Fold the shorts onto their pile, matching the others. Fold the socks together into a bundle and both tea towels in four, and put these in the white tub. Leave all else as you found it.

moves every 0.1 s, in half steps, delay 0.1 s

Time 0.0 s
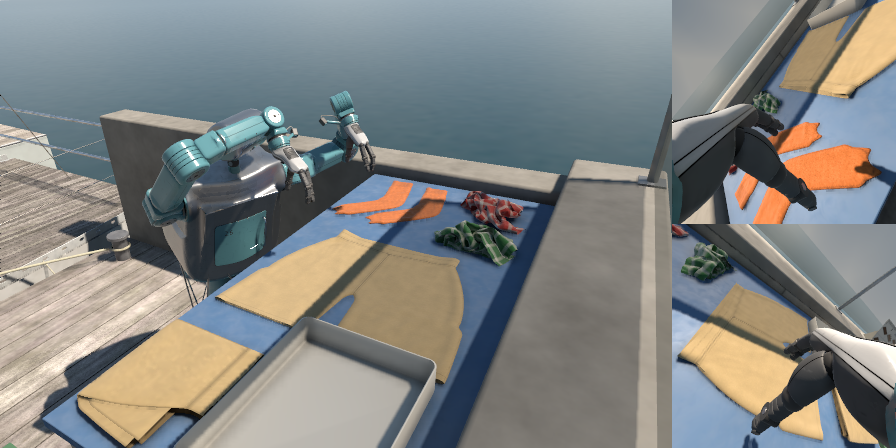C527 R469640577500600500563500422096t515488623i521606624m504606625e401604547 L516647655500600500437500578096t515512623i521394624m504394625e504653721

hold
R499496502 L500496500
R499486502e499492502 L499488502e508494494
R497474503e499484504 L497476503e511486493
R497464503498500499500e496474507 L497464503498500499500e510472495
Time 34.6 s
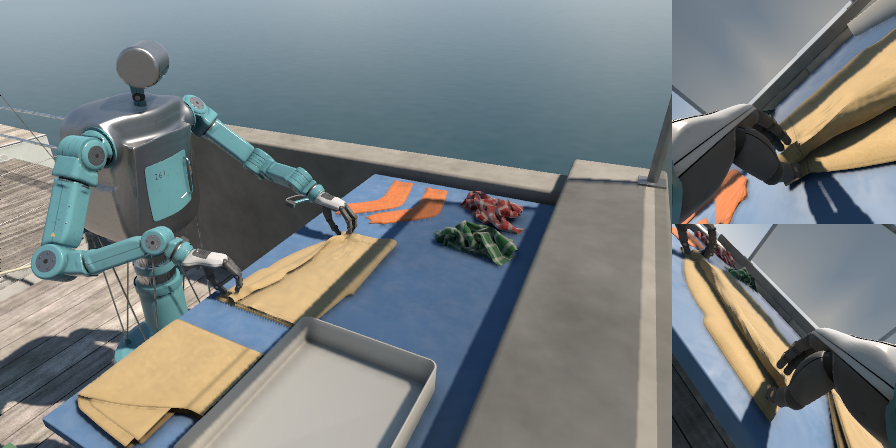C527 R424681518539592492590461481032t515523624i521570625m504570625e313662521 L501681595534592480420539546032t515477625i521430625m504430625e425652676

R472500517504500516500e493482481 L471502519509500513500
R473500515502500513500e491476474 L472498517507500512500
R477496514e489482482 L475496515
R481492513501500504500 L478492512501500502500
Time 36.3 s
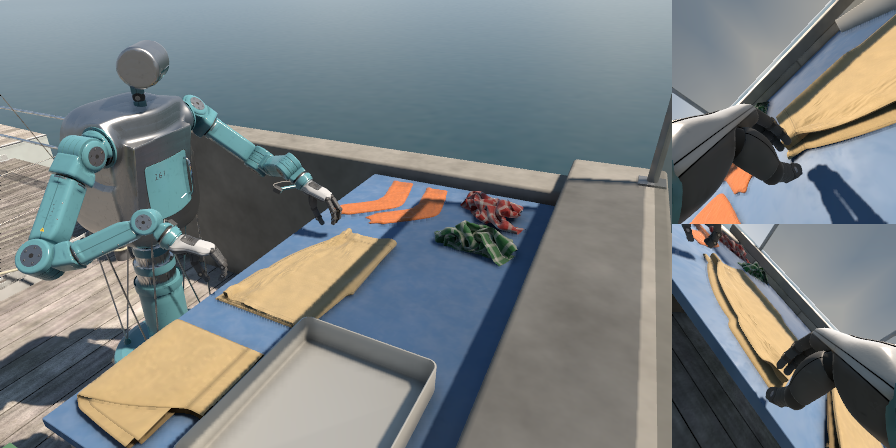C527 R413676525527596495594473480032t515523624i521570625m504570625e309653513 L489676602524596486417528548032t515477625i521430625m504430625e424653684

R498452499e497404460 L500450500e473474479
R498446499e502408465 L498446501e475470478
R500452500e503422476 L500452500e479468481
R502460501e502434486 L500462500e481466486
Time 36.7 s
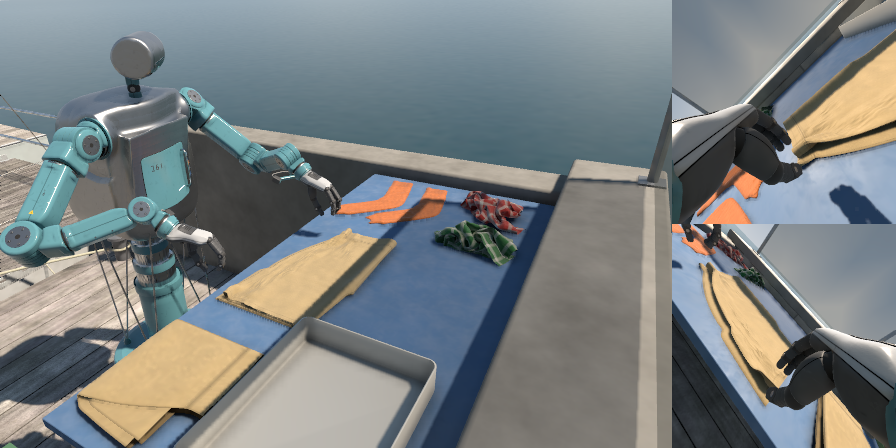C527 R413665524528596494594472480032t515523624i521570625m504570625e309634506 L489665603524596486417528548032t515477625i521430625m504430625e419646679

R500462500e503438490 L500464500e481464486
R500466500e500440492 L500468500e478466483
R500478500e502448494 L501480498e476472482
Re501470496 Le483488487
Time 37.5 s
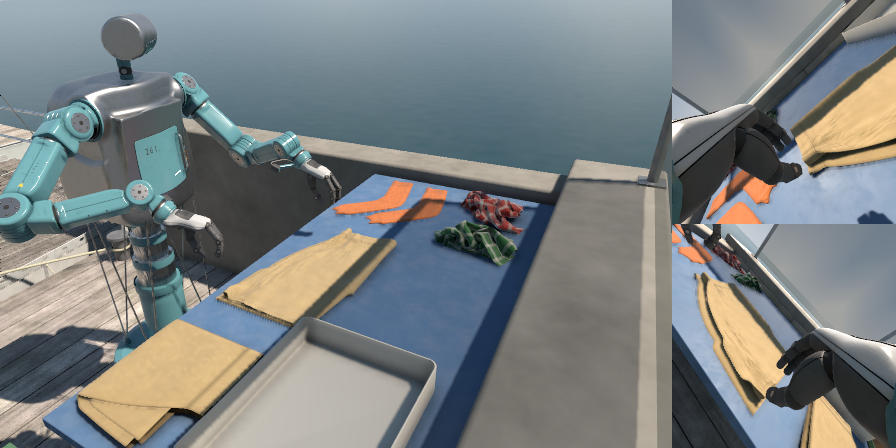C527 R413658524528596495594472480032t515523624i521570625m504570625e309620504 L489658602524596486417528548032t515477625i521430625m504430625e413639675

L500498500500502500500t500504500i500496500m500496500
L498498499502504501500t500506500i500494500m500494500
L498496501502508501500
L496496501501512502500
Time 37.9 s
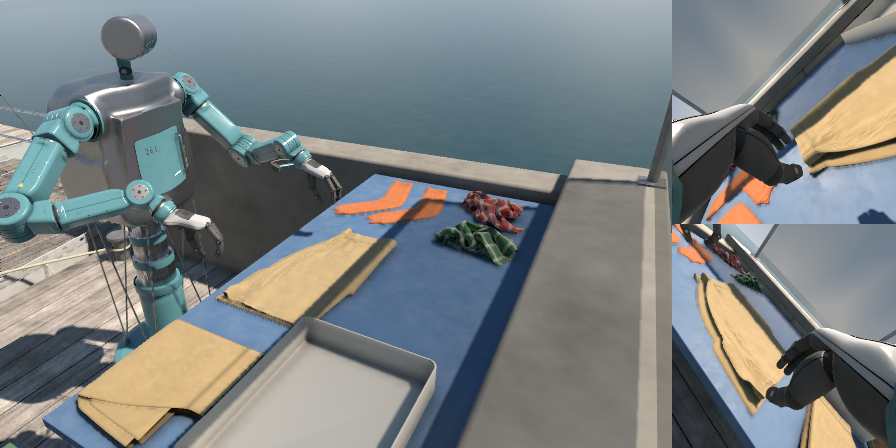C527 R413658524528596495594472480032t515523624i521570625m504570625e309620504 L489658602523596486417527549038t515480625i521427625m504427625e414639676

L495496503503516503500
R500500500499500502500 L493498502505518504500
L491498502507522504500
L491496502507526504500
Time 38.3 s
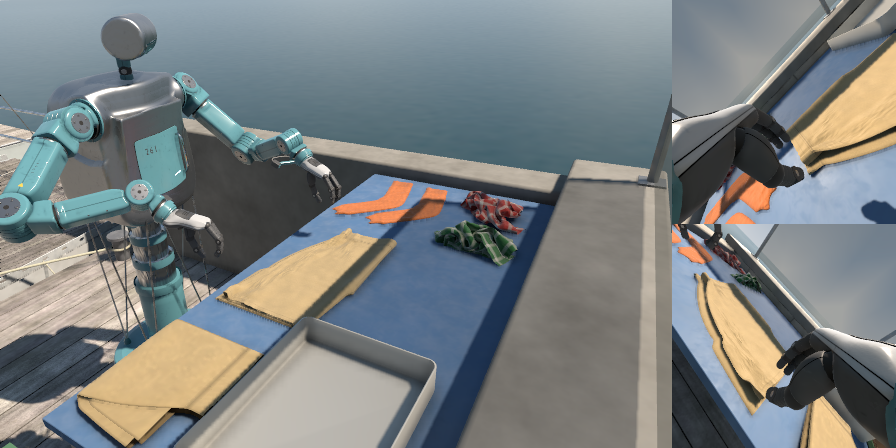C527 R413658524527596495594472480032t515523624i521570625m504570625e309620504 L487657603520597486423524558043t515482625i521424625m504424625e416637678

L491494503507530506500
L489494503508530507500
L491494503508530507500
L489494503508530507500
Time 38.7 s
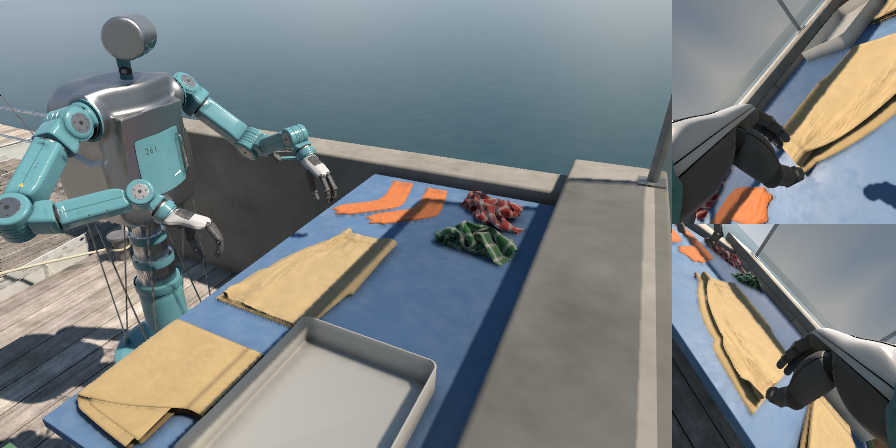C527 R413658524527596495594473480032t515523624i521570625m504570625e310620504 L485656603514598488436518574043t515482625i521424625m504424625e419633680

L489494503507530506500
L489494501507530504500
L491496502509530505500
L491494502508530507500
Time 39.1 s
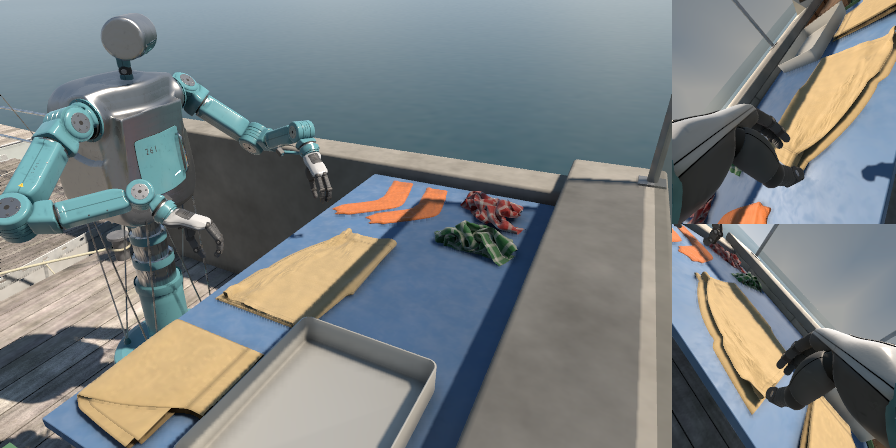C527 R413658525527596495594473480032t515523624i521570625m504570625e310620504 L482655604508599491453511588043t515482625i521424625m504424625e423629681

L489496501508528507500
L489496501507526504500
L491496502505522504500
L493496502505518504500
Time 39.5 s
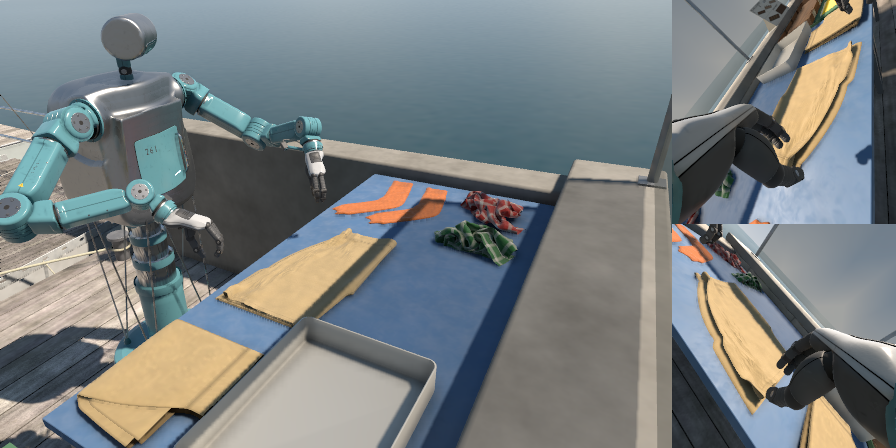C527 R413658524527596495594473480032t515523624i521570625m504570625e310620504 L480654604502600497474504597043t515482625i521424625m504424625e426624678

L496496501503514503500
L496498501503510503500
L498500499502508501500
L500500500
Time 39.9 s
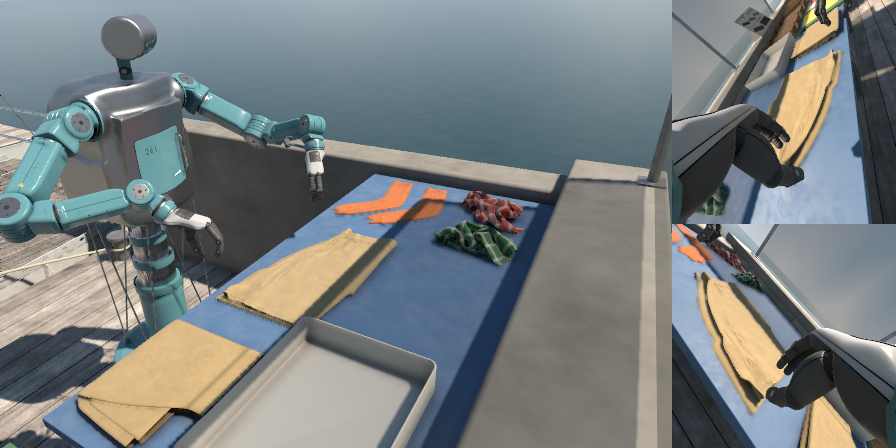C527 R413658524527596495594473480032t515523624i521570625m504570625e310620504 L479653605500600499483501599043t515482625i521424625m504424625e427622677

hold
hold
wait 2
R501500504504500499500
R504500516513500498500
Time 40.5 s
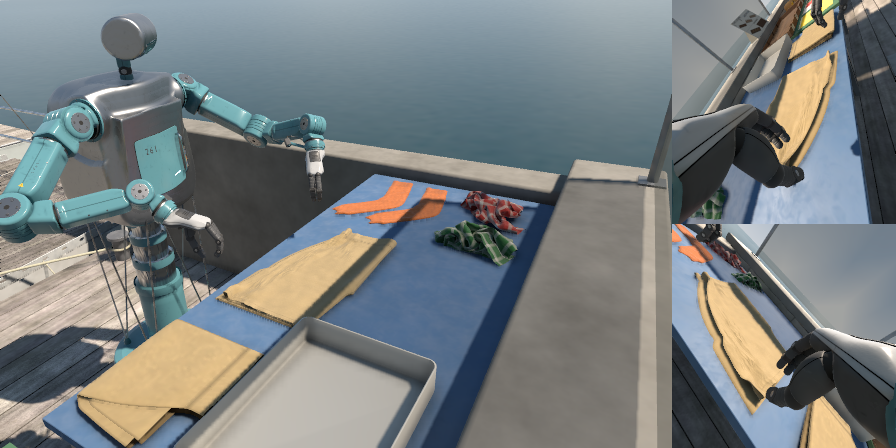C527 R413658525527596495594473480032t515523624i521570625m504570625e310620504 L479653605500600499485501599043t515482625i521424625m504424625e428621676

R508502529521502498500e506504502
R512502543530502497500e510506501
R514500557541502496500e511508503
R517494568553504497500e513510504
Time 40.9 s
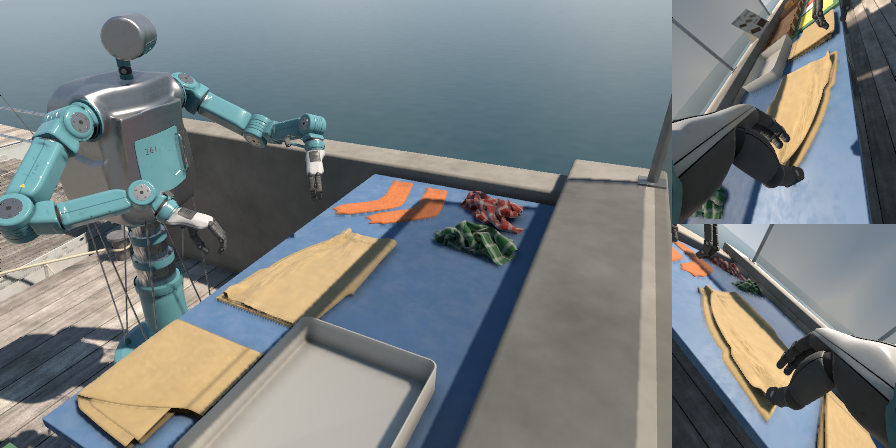C527 R415658531528595509593474475032t515523624i521570625m504570625e311621504 L479653605500600499485501599043t515482625i521424625m504424625e428621676

R519486577563506498500e517512505
R520480587573506499500e519514506
R522470594581508501500e522516509
R523456597590510506500e526516510
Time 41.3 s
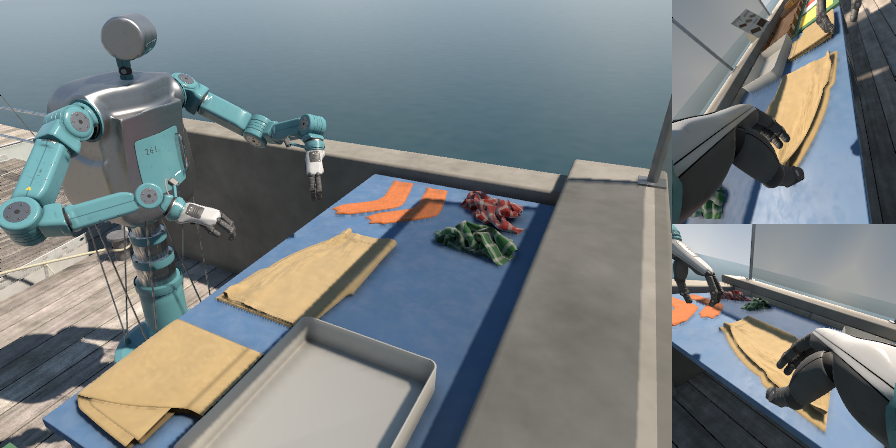C527 R419654551531578554592491461032t515523624i521570625m504570625e316624506 L479654605500600500485500599043t515482625i521424625m504424625e428621676

R524442595600510509500e530516511
R526432589606510515500e533516510
R528420579615510522500e536516511
R530412567621510528500e540516514
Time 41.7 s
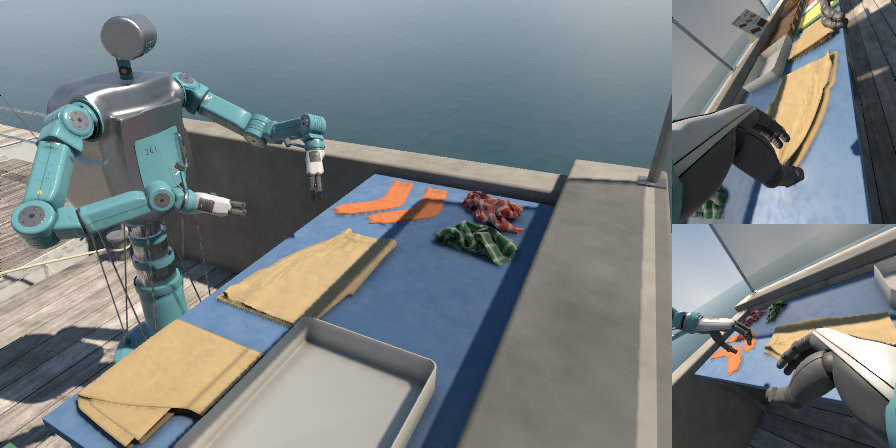C527 R424641570531533589588524460032t515523624i521570625m504570625e321627508 L479653605500600500485501599043t515482625i521424625m504424625e428621676

R534410554625508535500e542514515
R539412539629506543500e545512518
R546420522631504550500e549512519
R552434509633502557500e551510519
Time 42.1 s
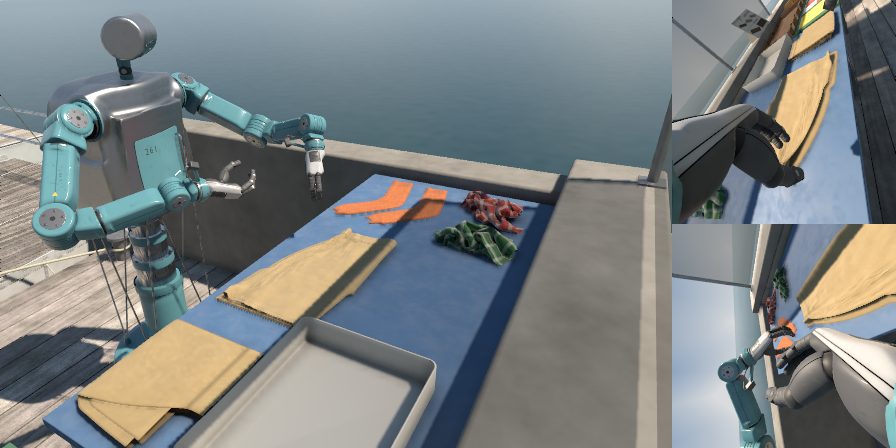C527 R433617583541451577571570507032t515523624i521570625m504570625e333631512 L479653605500600500485501599043t515482625i521424625m504424625e428621676

R556452500635500564500
R564472494636498568500
R568496495637496572500e558504528
R571520500634498576500e563496527
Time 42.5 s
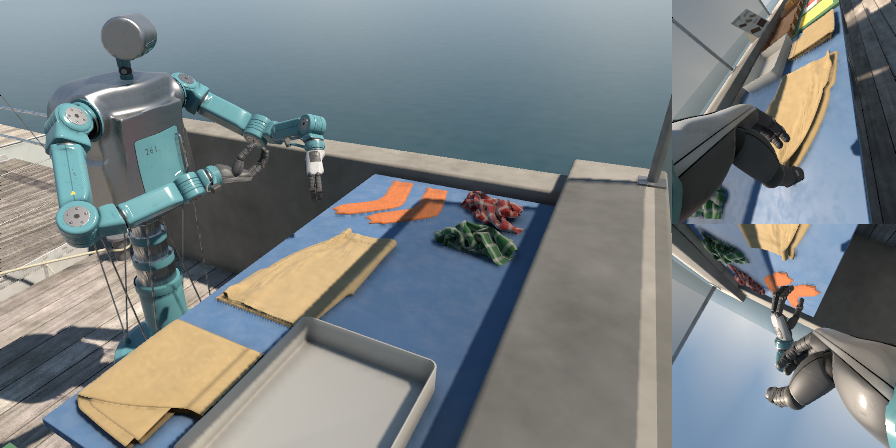C527 R447607580573432512537553576032t515523624i521570625m504570625e345632517 L479653605500600500485500599043t515482625i521424625m504424625e428621676

R570538511628500576500e566484524
R563550521622502574500e568476524
R554560529616506574500e567470526
R544568536609512574500e567466526
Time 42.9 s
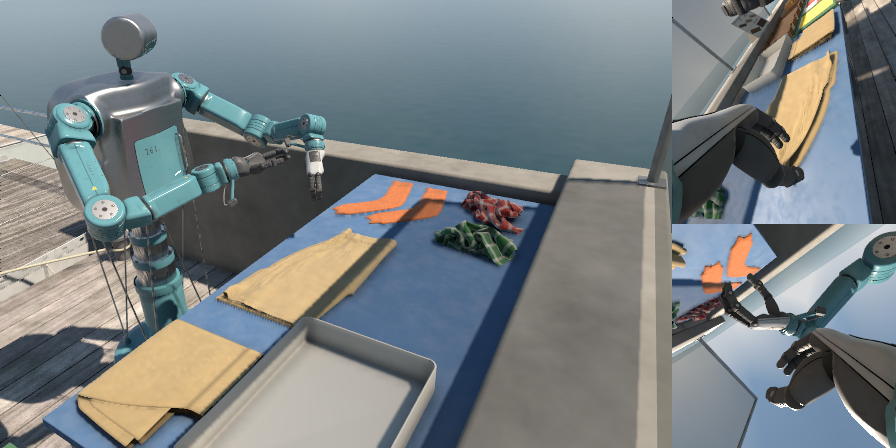C527 R462618582596492472526485595032t515523624i521570625m504570625e359628523 L479653605500600500485501599043t515482625i521424625m504424625e428621676

R529572542603518573500e565462528
R516574544593526572500e560460529
R504572541584532569500e557458532
R493570538577538565500e553456531
